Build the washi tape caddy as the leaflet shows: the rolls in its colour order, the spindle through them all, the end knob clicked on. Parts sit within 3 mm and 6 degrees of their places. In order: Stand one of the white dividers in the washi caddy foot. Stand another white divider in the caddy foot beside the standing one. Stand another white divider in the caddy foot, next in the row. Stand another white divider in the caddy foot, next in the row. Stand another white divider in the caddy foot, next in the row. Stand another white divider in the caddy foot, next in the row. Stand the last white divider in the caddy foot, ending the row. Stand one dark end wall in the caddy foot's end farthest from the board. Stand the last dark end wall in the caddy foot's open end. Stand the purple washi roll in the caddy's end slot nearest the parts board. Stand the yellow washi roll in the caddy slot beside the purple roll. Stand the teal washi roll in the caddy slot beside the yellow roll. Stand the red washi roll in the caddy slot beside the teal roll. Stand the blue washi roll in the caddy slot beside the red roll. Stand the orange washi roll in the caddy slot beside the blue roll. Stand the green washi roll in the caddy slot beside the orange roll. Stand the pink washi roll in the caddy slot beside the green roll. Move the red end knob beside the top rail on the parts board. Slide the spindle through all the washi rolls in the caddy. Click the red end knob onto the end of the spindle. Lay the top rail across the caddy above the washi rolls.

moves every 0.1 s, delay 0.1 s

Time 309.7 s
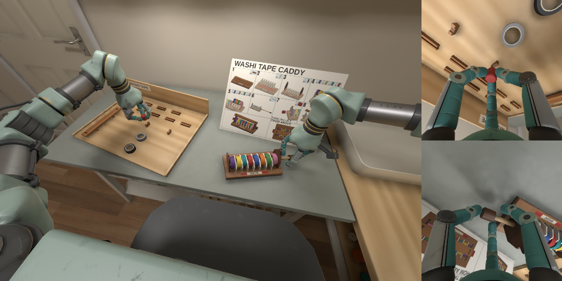C550 R573625337493600500400493493040t500471646i524514651m477515651e620545285 L424617385512598514436519426016t500516645i514492646m486492646e387569313 E512550

Ri505502499m495502499
Ri505503499m495502499
Ri505503499m495502499
Ri506504499m495502499
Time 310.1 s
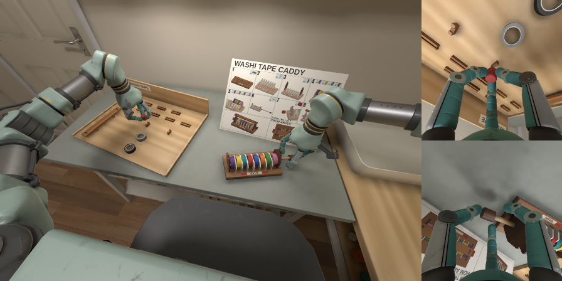C550 R573625337493600500400493493048t500471647i529517650m471517650e620545285 L424617385512598514436519426016t500516645i514492646m486492646e387569313 E512550

Ri507504499m494503499
Ri507504499m494504499
R498499498i508504499m493504499
R495499498500500499500i508505499m493504499
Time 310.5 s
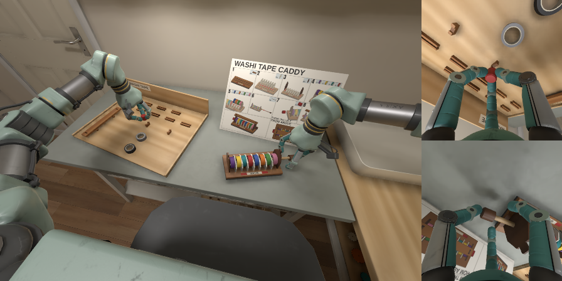C550 R573625337493600500400493493058t500471647i537521648m465520649e620545285 L424617385512598514436519426016t500516645i514492646m486492646e387569313 E512550

R491499498i508505499m492504499e493496507
R487499497i508505499m492504499
R484498497i507504499m492504499
R483498497m493504499
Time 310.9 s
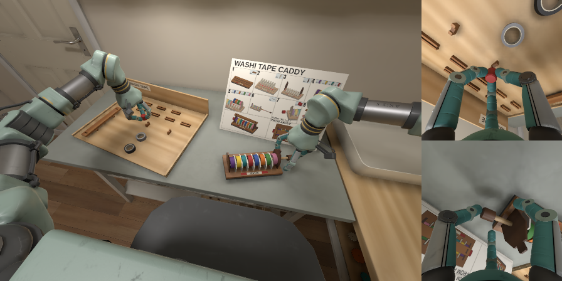C550 R571625337494600500400494493072t500471647i546527647m457525648e619544287 L424617385512598514436519426016t500516645i514492646m486492646e386569313 E512550

R485498498
R488499498
R490500498
R490499498
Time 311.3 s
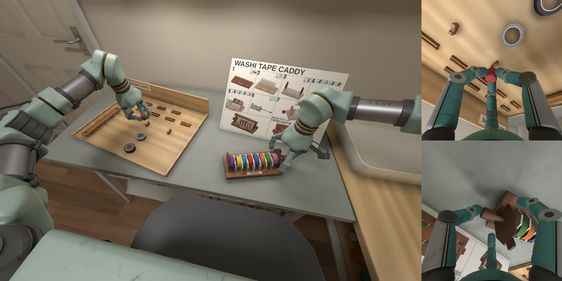C550 R566624336494600500400494493080t500471647i550529647m450528647e617544289 L424617385513598514436519426016t500516645i514492646m486492646e387569313 E512550

R491499498
R490499498
R492499498
hold
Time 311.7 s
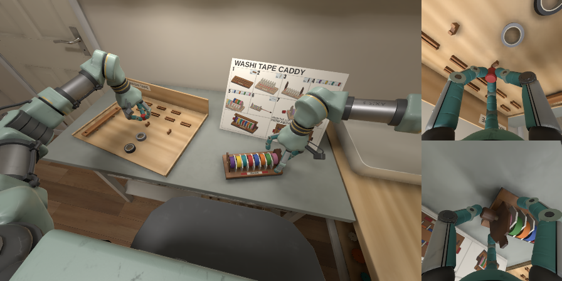C550 R562624336494600500400494493080t500471647i550529647m450529647e615544291 L424617385513598514436519426016t500516645i514492646m486492646e387569313 E512550

R498499498
hold
hold
hold
L503498497501504500500
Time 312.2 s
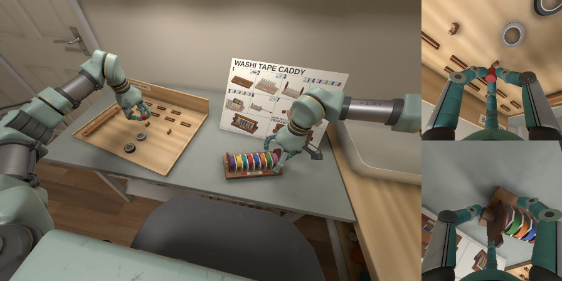C550 R561624336494600500400494493080t500471647i550529647m450529647e615544291 L424617385513598514436519426016t500516645i514492646m486492646e387569313 E512550

L505497495502509499500
L508497492503516499500
L511496491504521498500
L513496489504525498500
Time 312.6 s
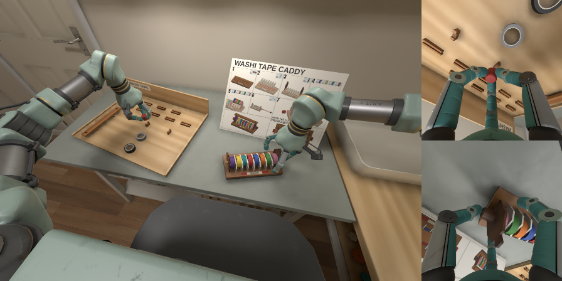C550 R561624336494600500400494493080t500471647i550529647m450529647e615544291 L425616383515598515428521434016t500516645i514492646m486492646e386569312 E512550

L515496488505528498500
L517496486506532497500
L520496484507535496500
L521495483509538495500
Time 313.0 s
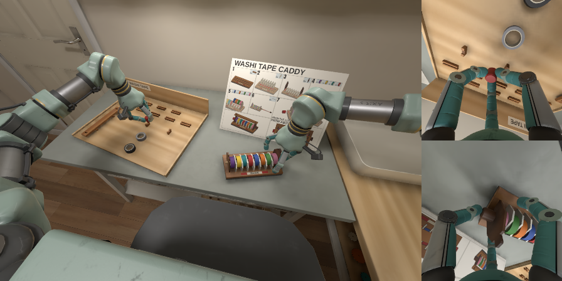C550 R561624336494600500400494493080t500471647i550529647m450529647e615544291 L430616380522596514412526461016t500516645i514492646m486492646e384569310 E512550

L522495482510540495500
L523495481512541495500
L524496481513541494500
L524496481514541493500
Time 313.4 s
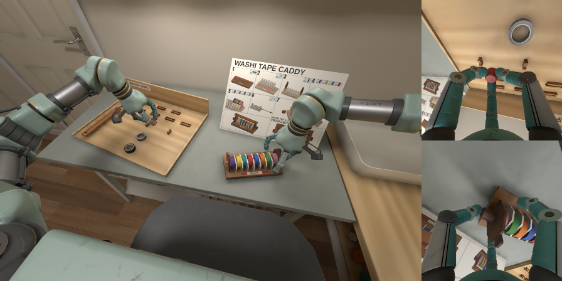C550 R561624336494600500400494493080t500471647i550529647m450529647e615544291 L438615374533593513406533505016t500516645i514492646m486492646e382570308 E512550

L524496481515540492500
L524497481516540492500
L524497481517539492500m518509489
L525498480519538491500
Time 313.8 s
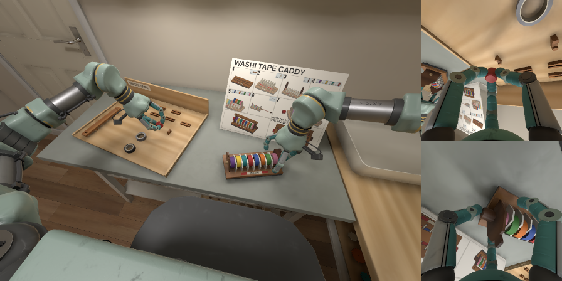C550 R561624336494600500400494493080t500471647i550529647m450529647e615544291 L446614369546588510421535551016t500516645i514492646m486492646e380571305 E512550

L525498480520537490500
L525499480521537490500
L525499480522536489500
L526499480524535488500
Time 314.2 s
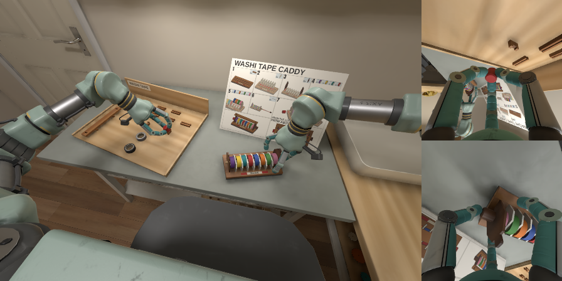C550 R561624336494600500400494493080t500471647i550529647m450529647e615544291 L454614363558581507453526584016t500516645i515492646m486492646e378574302 E512550

L526500479525534488500
L526500479527532487500
L527501479528531487500
L528502478529529486500
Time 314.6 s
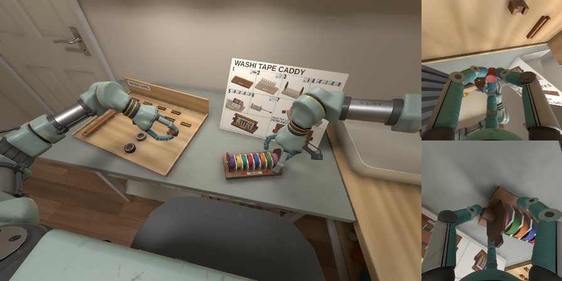C550 R561624336494600500400494493080t500471647i550529647m450529647e615544291 L463614357571571504490504599016t500516645i515492646m486492646e377578300 E512550

L528503478530528486500
L529503478531526485500
L529504477533524485500
L529504477534522484500
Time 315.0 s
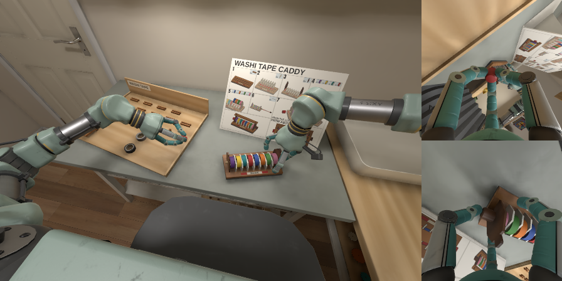C550 R561624336494600500400494493080t500471647i550529647m450529647e615544291 L472615350582558502519471594016t500516645i515492646m486492646e377583297 E512550

L530505476535521484500
L530505476536518484500
L531506476538516485500
L531507475538513485500
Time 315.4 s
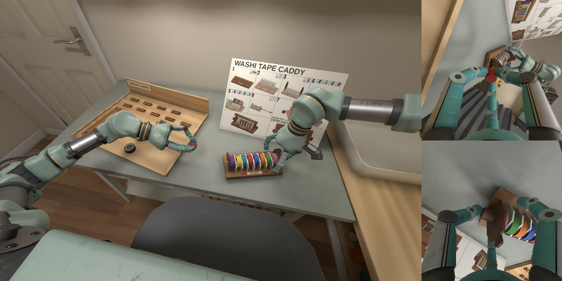C550 R561624336494600500400494493080t500471647i550529647m450529647e615544291 L482616343591542501530434569016t500516645i515492646m486492646e379592292 E512550

L531507476538511486500
L529507477535508487500
L527506479533505489500
L524506481530503491500
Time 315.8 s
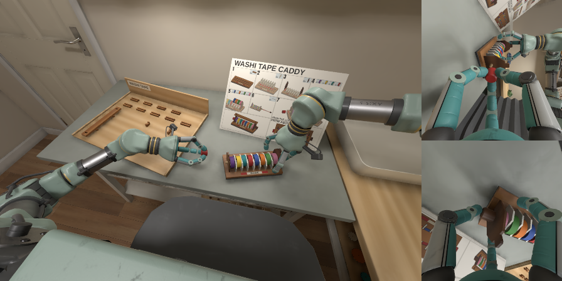C550 R561624336494600500400494493080t500471647i550529647m450529647e615544291 L491618336596527504524409533016t500516645i515492646m486492646e382603286 E512550

L523507483526502492500
L525513487520501494500
L527518492514501496500
L522516495
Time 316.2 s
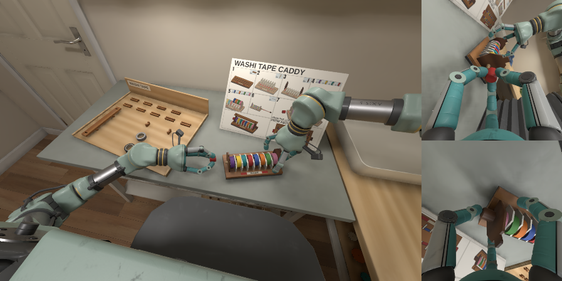C550 R561624336494600500400494493080t500471647i550529647m450529647e615544292 L499621331598517508516402506016t500516645i515492646m486492646e387612281 E512550

L513509498
hold
hold
hold
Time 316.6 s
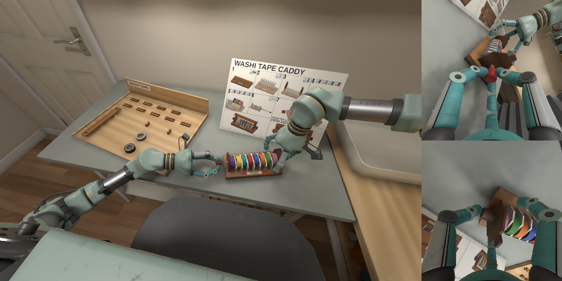C550 R561625336494600500400494493080t500471647i550529647m450529647e614544291 L503625331598515508515401501016t500516645i515492646m486492646e392617280 E512550

hold
hold
hold
hold
hold
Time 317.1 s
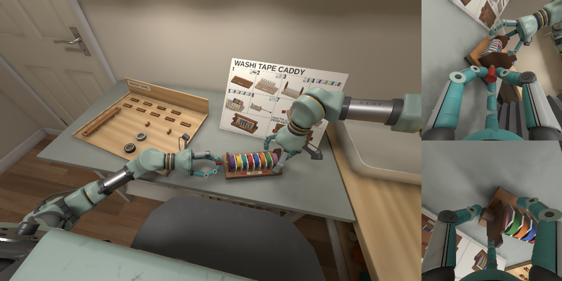C550 R561625336494600500400494493080t500471647i550529647m450529647e614544292 L503625331598515508515401502016t500516645i515492646m486492646e392617280 E512550

L500499499
L499499499
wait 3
L500499499
L501501499501500499500
L503502500501499498500
L504502500
